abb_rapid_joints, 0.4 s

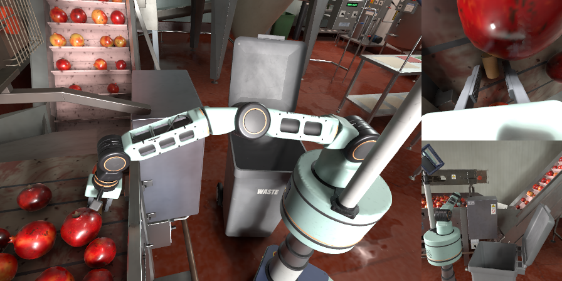R joints -36 74 31 34 -34 57 -81, 639 593 1087, 25 25 -94, 66 66 35, 36. Torso joints 307. Camera 173 806 1710, 36 -70 -61, -86 -51 8
MoveAbsJ [-36.0,73.7,30.9,33.8,-33.9,56.6,-80.7], vmax, fine, tool0;
g_MoveTo 36.3;
Set_torso [306.6];

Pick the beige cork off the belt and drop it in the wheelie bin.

MoveAbsJ [-36.1,74.2,30.9,33.5,-34.0,56.3,-80.8], vmax, fine, tool0;
g_MoveTo 16.4;
